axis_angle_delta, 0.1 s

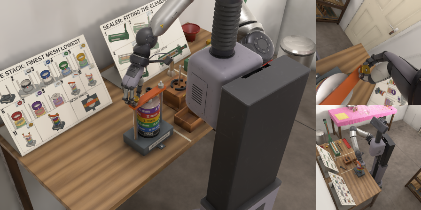R 280 133 232, 1 -1 -100, -34 94 -2, 23, tips 13 21 104, 21 55 105, 5 57 105, -8 36 47. Base. Camera -546 670 1054, 60 -46 -65, -61 -80 1

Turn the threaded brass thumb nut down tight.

position: 0.1 0.1 0.1; rotation: 0.03 0.01 -1.00 29.7; gripper: 0.9; thumb: 0.0 0.2 0.0; index: 0.0 0.0 0.0; ring: 0.0 0.0 0.0
base: 0.0 0.0 0.0
